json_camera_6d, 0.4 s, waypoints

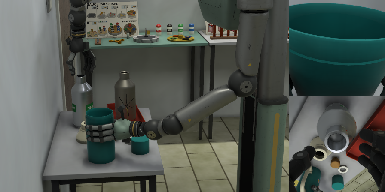R -279 -115 2075, 2 95 32, 70 -24 67, 66, tips 0 -43 145, 23 41 146, 0 42 146, -23 41 147. L -181 120 1796, -93 -1 36, 35 -30 89, 92, tips 0 56 145, 23 -54 147, 0 -54 147, -23 -55 146. Base. Camera 801, -2 -95 -31
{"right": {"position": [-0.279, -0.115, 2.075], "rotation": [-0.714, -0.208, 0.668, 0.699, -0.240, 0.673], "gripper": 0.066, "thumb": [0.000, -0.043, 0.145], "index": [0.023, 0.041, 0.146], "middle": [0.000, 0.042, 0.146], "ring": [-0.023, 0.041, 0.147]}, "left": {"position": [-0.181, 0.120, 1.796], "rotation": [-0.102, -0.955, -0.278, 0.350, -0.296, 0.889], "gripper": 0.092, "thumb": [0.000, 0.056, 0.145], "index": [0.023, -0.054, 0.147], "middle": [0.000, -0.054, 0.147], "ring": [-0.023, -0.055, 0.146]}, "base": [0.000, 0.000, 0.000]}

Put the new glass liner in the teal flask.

{"right": {"position": [-0.279, -0.084, 2.086], "rotation": [-0.714, -0.208, 0.668, 0.700, -0.239, 0.673], "gripper": 0.066, "thumb": [0.000, -0.042, 0.145], "index": [0.023, 0.042, 0.146], "middle": [0.000, 0.041, 0.147], "ring": [-0.023, 0.041, 0.147]}, "left": {"position": [-0.181, 0.120, 1.796], "rotation": [-0.102, -0.955, -0.278, 0.350, -0.297, 0.889], "gripper": 0.078, "thumb": [0.000, 0.025, 0.144], "index": [0.023, -0.037, 0.148], "middle": [0.000, -0.036, 0.147], "ring": [-0.023, -0.034, 0.147]}, "base": [0.000, 0.000, 0.000]}
